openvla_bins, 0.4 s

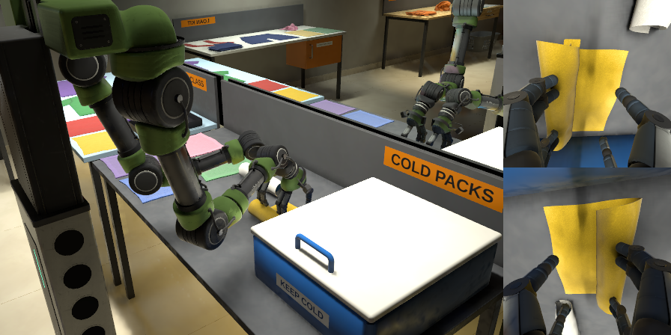R 147 138 1500, 12 87 47, -81 37 -46, 84, tips 0 -52 145, 12 49 147, -12 50 147. L 84 97 1593, 12 87 48, 81 -36 46, 84, tips 0 51 145, 12 -50 147, -12 -50 147. Base. Camera 1644, -4 -91 -42

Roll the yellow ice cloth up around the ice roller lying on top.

128 131 129 128 128 128 171 128 128 128 128 128 128 128 128 128 128 131 129 128 128 128 169 128 128 128 128 128 128 128 128 128 128 128 128
